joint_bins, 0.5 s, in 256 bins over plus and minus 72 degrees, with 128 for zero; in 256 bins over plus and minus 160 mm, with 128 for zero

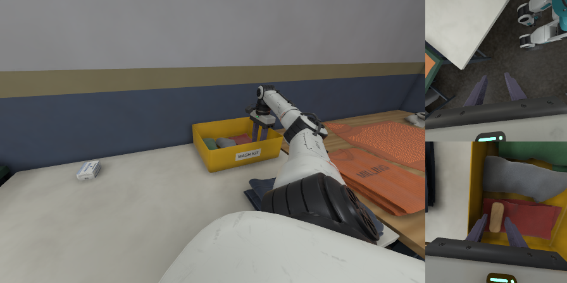R joints -46 82 71 43 68 -102 -101, 184 -808 64, 1 0 -100, 69 -72 0, 51. L joints 96 72 -58 118 108 -112 -39, 365 315 221, 15 -10 -98, -99 -1 -15, 51. Torso joints 284. Base. Head -66 29. Camera 107 -83 460, 36 -80 -48, -91 -41 0

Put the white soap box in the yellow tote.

137 126 152 144 105 111 129 101 128 128 128 128 128 128 128 101 128 128 128 128 128 128
